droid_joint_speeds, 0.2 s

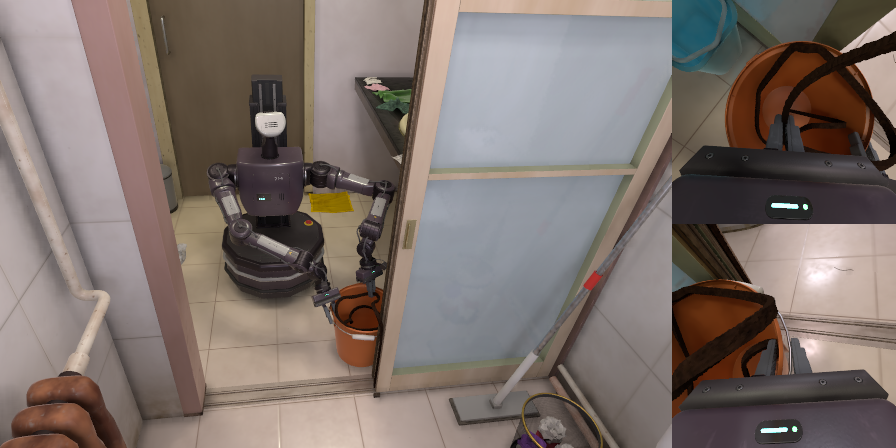R joints 64 -15 -92 49 -28 -42 -68, 601 235 241, 65 28 -71, 27 -95 -14, 20. L joints 74 68 -79 96 -73 -21 -33, 537 400 311, 31 14 -94, 55 -83 6, 4. Torso joints 131. Camera 1818 22 1556, -82 13 -56, 13 99 4

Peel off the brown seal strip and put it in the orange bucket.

[0.01, 0.01, 0.01, 0.02, -0.02, -0.01, 0.01, 0.87, 0.33, -0.60, -0.67, -0.68, -0.36, 0.10, 0.38, 1.00, -0.007]
